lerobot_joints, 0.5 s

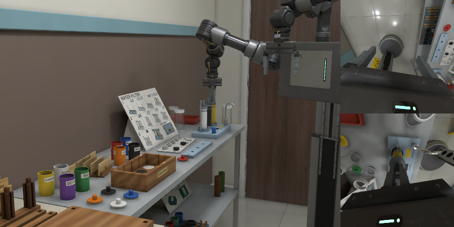R joints 123 42 88 115 61 13 -118, 120 -672 197, 0 0 -100, -73 68 1, 12. L joints 142 10 -116 105 -60 45 -160, 452 81 407, 0 0 -100, 26 -97 0, 110. Torso joints 804. Base. Camera 1800 1143 528, -59 -79 -17, -80 60 0
{"right_j1.pos": 122.6, "right_j2.pos": 41.8, "right_j3.pos": 87.7, "right_j4.pos": 115.0, "right_j5.pos": 61.3, "right_j6.pos": 13.4, "right_j7.pos": -117.6, "right_grip.pos": 11, "left_j1.pos": 142.1, "left_j2.pos": 9.6, "left_j3.pos": -116.2, "left_j4.pos": 105.0, "left_j5.pos": -60.5, "left_j6.pos": 45.4, "left_j7.pos": -159.7, "left_grip.pos": 100, "t1.pos": 804.4, "forward.pos": 0.0, "left.pos": 0.0, "turn_left.pos": 0.0}

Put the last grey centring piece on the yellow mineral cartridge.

{"right_j1.pos": 122.1, "right_j2.pos": 42.0, "right_j3.pos": 88.6, "right_j4.pos": 115.0, "right_j5.pos": 61.0, "right_j6.pos": 12.7, "right_j7.pos": -117.5, "right_grip.pos": 24, "left_j1.pos": 142.0, "left_j2.pos": 9.6, "left_j3.pos": -116.2, "left_j4.pos": 104.9, "left_j5.pos": -60.5, "left_j6.pos": 45.4, "left_j7.pos": -159.7, "left_grip.pos": 100, "t1.pos": 804.4, "forward.pos": -0.1, "left.pos": 0.0, "turn_left.pos": 0.0}
